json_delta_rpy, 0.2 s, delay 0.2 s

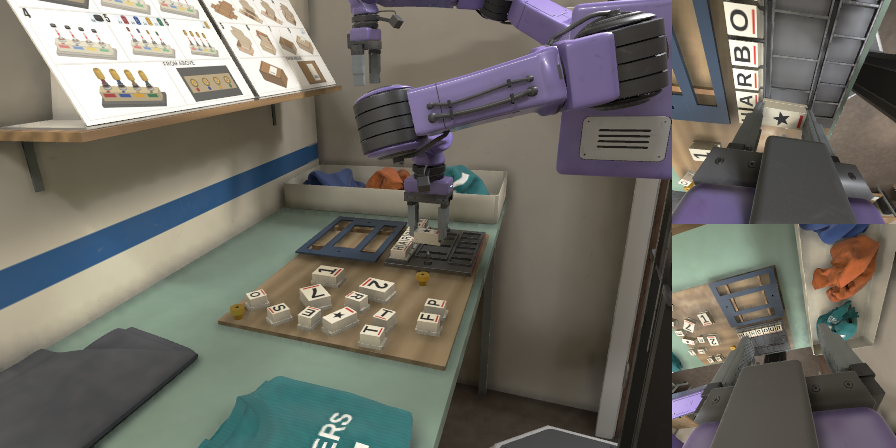R 596 -216 399, 0 0 -100, 0 -100 0, 94. L 375 -1 82, 0 0 -100, -100 4 0, 55. Base. Camera 118 952 452, 43 -84 -33, -90 -44 -5

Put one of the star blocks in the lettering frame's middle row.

{"left": {"position": {"x": -0.5, "y": 0.5, "z": -0.1}, "rotation": {"roll": 0.2, "pitch": -0.1, "yaw": 0.0}, "grip": 0.49}}
